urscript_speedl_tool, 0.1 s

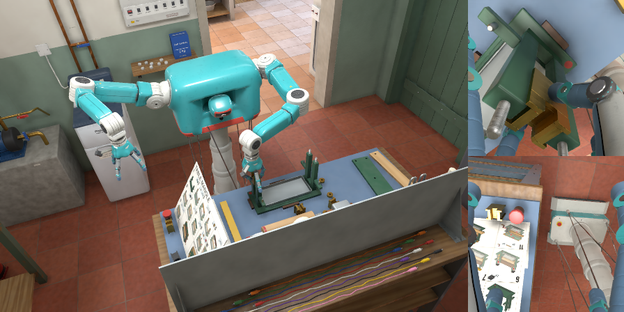R -509 962 1035, 1 100 1, 35 -1 94, 126, tips 0 -73 123, 72 0 123, 0 72 123, -72 0 123. L -7 1109 1065, 1 100 1, -95 2 -32, 26, tips 0 12 119, 82 0 120, 0 -28 125, -75 0 122. Base. Camera 1292, -6 67 74, 100 8 0

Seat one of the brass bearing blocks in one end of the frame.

speedl(in_tool([0.000, 0.000, 0.000, 0.00, 0.00, 0.00]), a=5) # right
rq_move(0) # right
set_thumb([0.000, 0.000, 0.000]) # right
set_index([0.000, 0.000, 0.000]) # right
set_middle([0.000, 0.000, 0.000]) # right
set_ring([0.000, 0.000, 0.000]) # right
speedl(in_tool([0.003, -0.004, 0.029, -0.38, 0.06, 0.04]), a=5) # left
rq_move(199) # left
set_thumb([0.000, 0.021, 0.003]) # left
set_index([0.000, 0.000, 0.000]) # left
set_middle([0.000, -0.016, -0.003]) # left
set_ring([0.000, 0.000, 0.000]) # left
set_base([0.000, 0.000, 0.00])
